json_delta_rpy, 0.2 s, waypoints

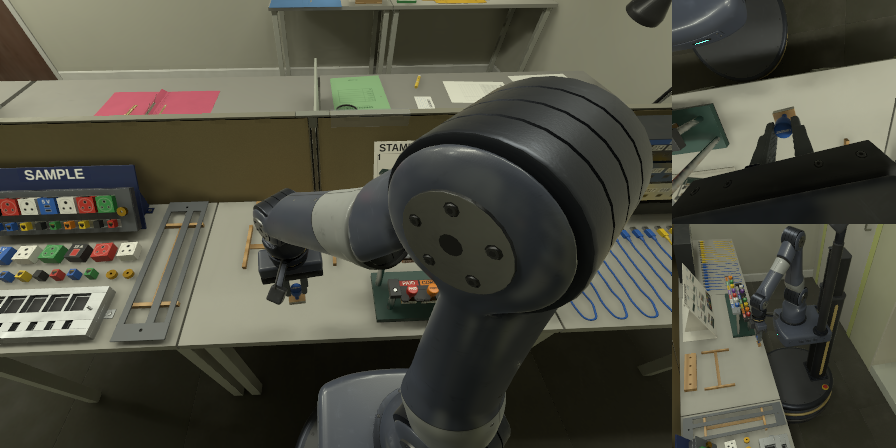R 319 217 156, 0 1 -100, -13 99 1, 22. Head -3 50. Camera 17 150 717, 64 -3 -77, -5 -100 0

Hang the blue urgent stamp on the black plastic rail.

{"arm": {"position": {"x": -4.3, "y": -57.5, "z": 18.2}, "rotation": {"roll": -0.6, "pitch": 0.0, "yaw": -0.7}, "grip": 0.00}, "head": {"pan": -0.1, "tilt": 0.0}}
